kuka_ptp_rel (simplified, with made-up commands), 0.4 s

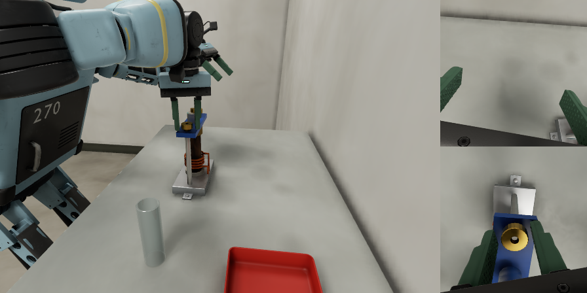R joints 125 23 -90 96 -79 93 146, 486 -68 1045, 0 1 -100, -95 -30 0, 38. L joints 81 47 -31 125 -127 95 38, 543 248 1118, 72 -16 -67, -23 -97 0, 110. Torso joints 433. Base. Camera 628 -630 1251, -10 90 -42, 99 11 1

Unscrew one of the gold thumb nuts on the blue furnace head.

R: PTP_REL {A1 0.18, A2 -0.07, A3 -0.27, A4 -0.03, A5 0.07, A6 -0.18, A7 7.46}
